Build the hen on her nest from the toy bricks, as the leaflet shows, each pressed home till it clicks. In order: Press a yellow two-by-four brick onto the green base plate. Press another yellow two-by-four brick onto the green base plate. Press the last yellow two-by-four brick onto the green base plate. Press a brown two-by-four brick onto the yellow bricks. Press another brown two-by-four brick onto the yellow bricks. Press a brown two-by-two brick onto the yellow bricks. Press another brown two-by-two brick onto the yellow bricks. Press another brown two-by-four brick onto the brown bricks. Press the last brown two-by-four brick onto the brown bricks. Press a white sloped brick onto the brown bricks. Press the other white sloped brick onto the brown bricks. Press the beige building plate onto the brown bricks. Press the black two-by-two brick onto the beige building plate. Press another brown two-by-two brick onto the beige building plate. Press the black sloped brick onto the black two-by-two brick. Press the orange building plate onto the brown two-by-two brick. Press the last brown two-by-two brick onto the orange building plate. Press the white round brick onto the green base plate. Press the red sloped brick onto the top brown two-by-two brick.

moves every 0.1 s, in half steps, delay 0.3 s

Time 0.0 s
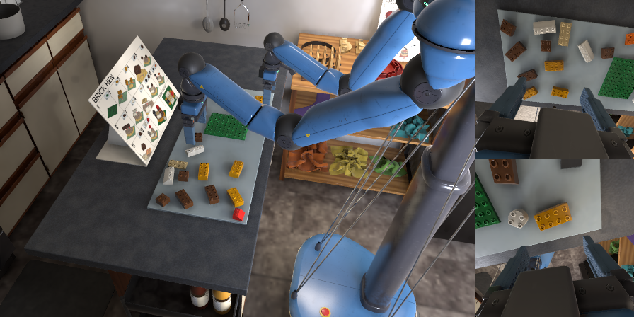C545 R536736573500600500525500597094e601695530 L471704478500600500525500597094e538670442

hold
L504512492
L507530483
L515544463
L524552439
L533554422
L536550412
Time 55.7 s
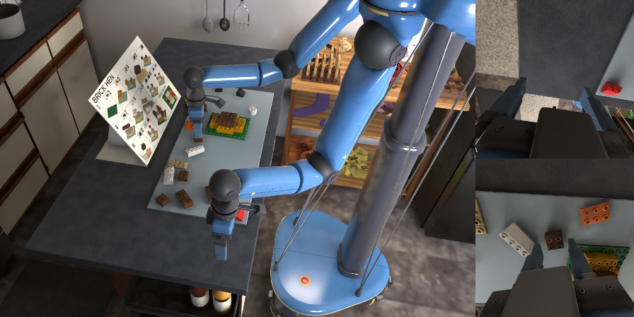C545 R467741521500600500495500600045e545679539 L495732398500600500519500598094e562696436

hold
R501516502
R501532504
R501532502
R500520500
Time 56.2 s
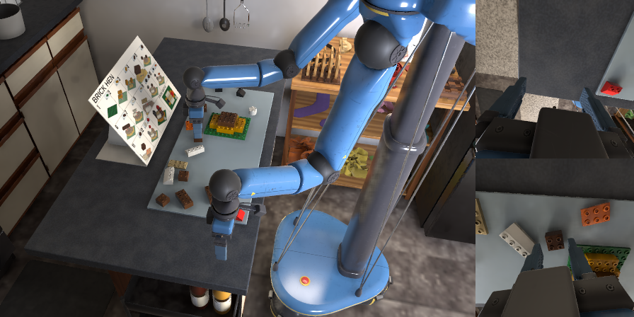C545 R467742521500600500495500600045e545679539 L495732398500600500519500598094e562696436

R500510500501498502500
hold
R502500499500500500500
R502498499500500500460
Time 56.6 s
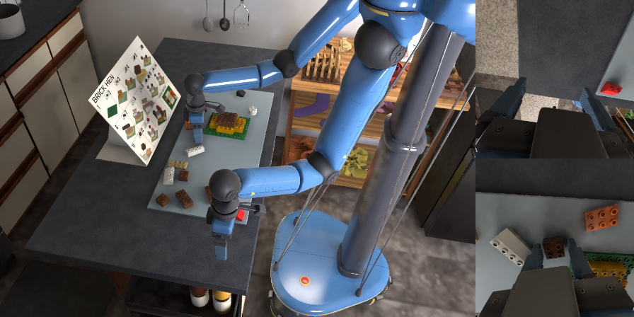C545 R467748521500600500494500600045e545679539 L495732398500600500519500598094e562696436

R500498500500500500460
R500500500500500500460
hold
R500500500500500500467
hold
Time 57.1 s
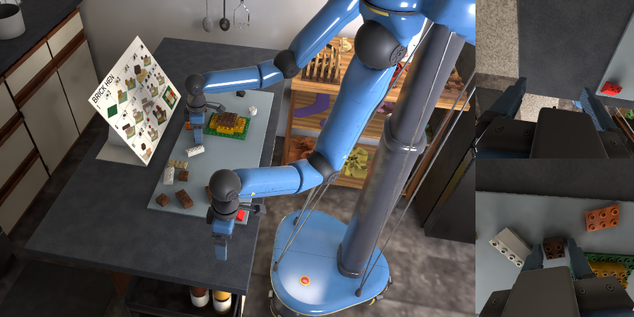C545 R468747521500600500494500600041e545679539 L495732398500600500519500598094e562696436

R500494500
R500470500
R505446503500502500500
R526440512500506500500
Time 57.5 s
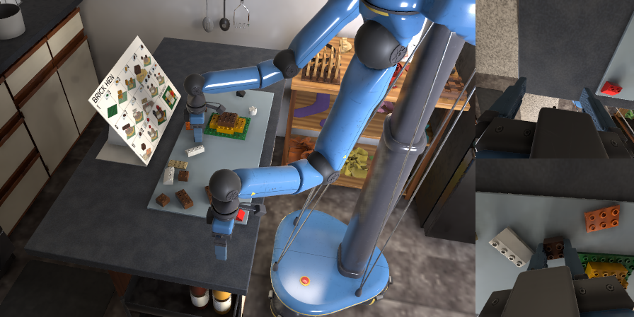C545 R468747521500600500494500600031e545679539 L495732398500600500519500598094e562696436

R551448520500508500500
R569456528499512498500
R579462533499516498500
R586478536501516498500
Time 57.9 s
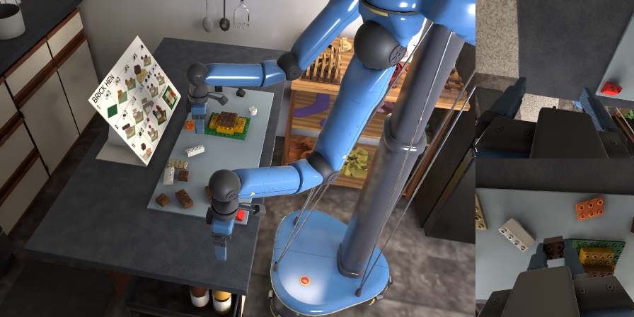C545 R473735523499600500498500600031e551684541 L495733398500600500519500598094e562696436

R588496535501516498500
R588506535499516498500 L500500500
R586512536499516498500
R574516530501514498500
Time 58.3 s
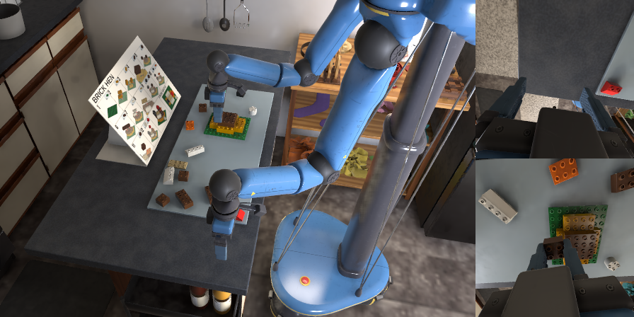C545 R491730530499600500510500600031e567692545 L495732398500600500519500598094e562696436

R557520522502512499500
R532524512500506500500
R509526504
R500524500
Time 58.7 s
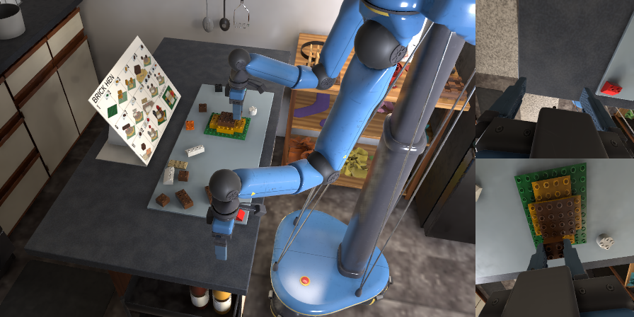C545 R508734537499600500521500598031e582697549 L496732398500600500519500598094e562696436

R498520501
hold
R500502500
hold
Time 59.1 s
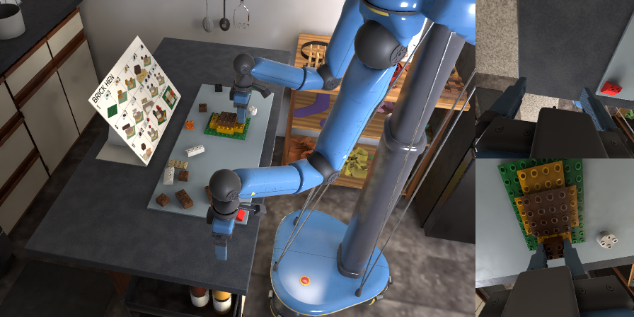C545 R508739537500600500521500598031e585698549 L495732398500600500519500598094e562696436

hold
R496502501
R492504502
R494506502
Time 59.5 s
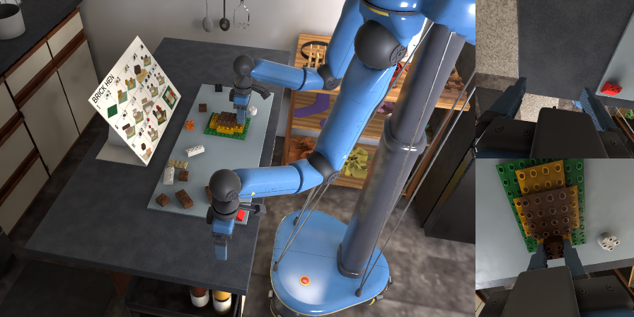C545 R508739537500600500521500598031e585698549 L495732398500600500519500598094e562696436

R498508501
R500512500
R502516499
R502522499
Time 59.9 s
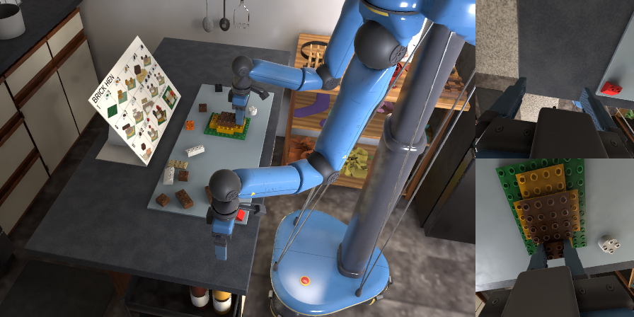C545 R507740537500600500521500598031e584697549 L495732398500600500519500598094e562696436

R502524499
R502526499
R502524499
R502512499
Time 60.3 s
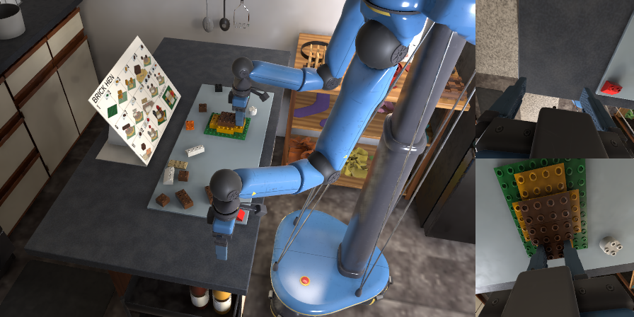C545 R507741537499600500521500598031e584697549 L496732398500600500519500598094e562696436

R502500499
R502496499
hold
hold
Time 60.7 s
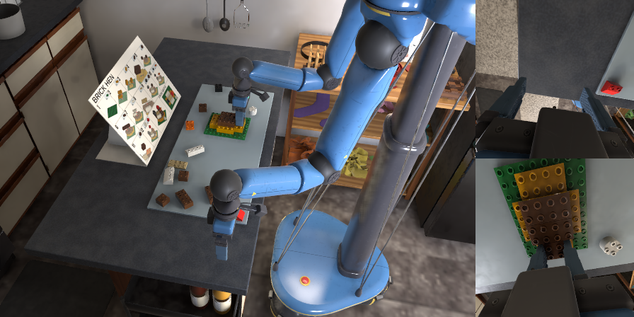C545 R507741537499600500521500598031e584698549 L495733398500600500519500598094e562697436

hold
hold
hold
hold
